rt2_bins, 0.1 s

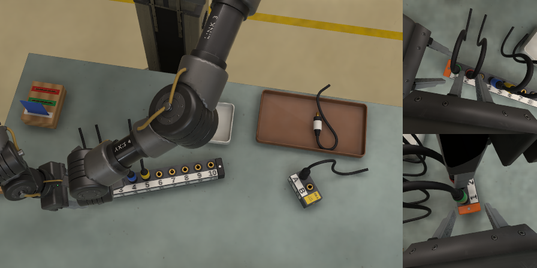R 542 -41 40, -23 45 -86, 89 45 0, 67. L 512 19 86, -28 -19 -94, -57 82 0, 26. Base. Camera 763 353 1274, -35 -10 -93, -28 96 0

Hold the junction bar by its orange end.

0 127 130 125 127 128 127 106 127 127 125 128 128 128 194 128 128 128
